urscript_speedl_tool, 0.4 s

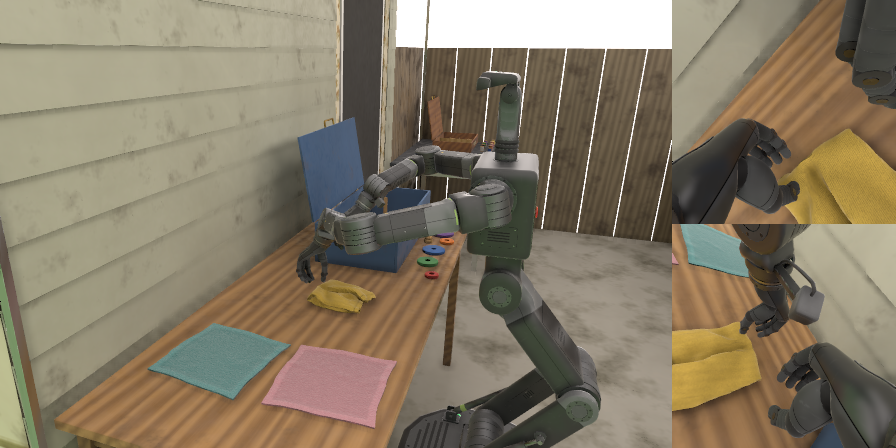R 45 638 1700, 1 100 0, -97 1 -22, 32, tips 14 24 124, 21 70 125, 4 70 125, -13 71 122, -28 73 109. L -59 714 1591, 16 98 -11, 84 -19 -51, 31, tips 15 -24 124, 21 -70 125, 4 -70 125, -13 -71 121, -28 -73 110. Base. Camera 1572, 0 31 95, 100 -1 0

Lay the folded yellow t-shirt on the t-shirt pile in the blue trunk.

speedl(in_tool([0.020, 0.069, 0.068, 0.09, 0.01, -0.04]), a=5) # right
rq_move(169) # right
set_thumb([0.000, 0.000, 0.000]) # right
set_index([0.000, 0.000, 0.000]) # right
set_middle([0.000, 0.002, 0.000]) # right
set_ring([0.000, 0.002, 0.000]) # right
set_little([0.000, 0.000, 0.000]) # right
speedl(in_tool([-0.045, 0.015, -0.009, 0.10, -0.05, 0.41]), a=5) # left
rq_move(167) # left
set_thumb([0.000, 0.000, 0.000]) # left
set_index([0.000, -0.002, 0.000]) # left
set_middle([0.000, -0.002, 0.000]) # left
set_ring([0.000, -0.002, 0.000]) # left
set_little([0.000, 0.000, 0.000]) # left
set_base([0.000, 0.000, 0.000])
